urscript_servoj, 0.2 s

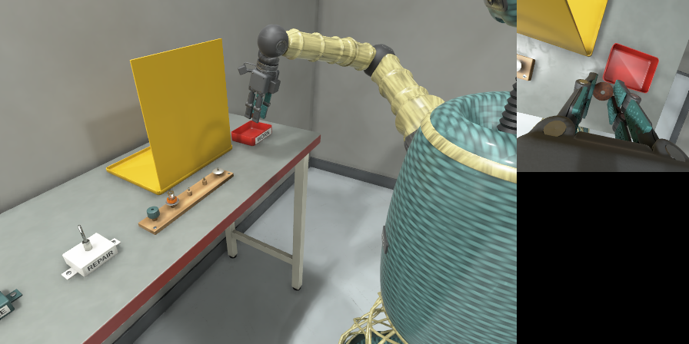R joints 134 78 70 127 95 97 -113, 568 -415 130, 27 -10 -96, -35 -94 0, 29. Torso joints 443. Base. Camera 334 537 502, 21 -83 -52, -98 -22 -4
servoj([2.3400, 1.3636, 1.2209, 2.2168, 1.6623, 1.6941, -1.9678])
rq_move(188)
set_torso([0.443])
set_base([0.000, 0.000, 0.0000])

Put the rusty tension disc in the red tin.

servoj([2.3328, 1.3933, 1.1929, 2.1342, 1.6129, 1.7061, -2.0799])
rq_move(227)
